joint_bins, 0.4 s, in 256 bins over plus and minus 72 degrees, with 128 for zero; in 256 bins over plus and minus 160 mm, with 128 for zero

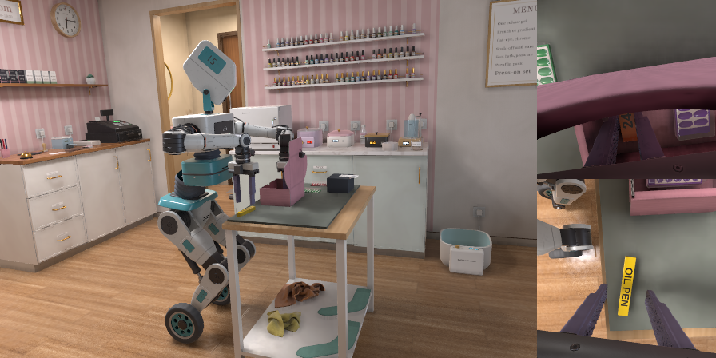R joints 95 65 -99 128 -91 86 -15, 351 -258 67, -1 0 -100, 98 -22 -1, 63. L joints 80 19 -87 93 81 -90 73, 445 37 28, 0 0 -100, -3 -100 0, 24. Torso joints 235. Base. Camera 1048 -1792 496, -35 92 -20, 94 35 -5

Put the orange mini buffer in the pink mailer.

122 127 125 127 121 123 129 91 128 128 128 128 128 128 128 54 128 128 128 128
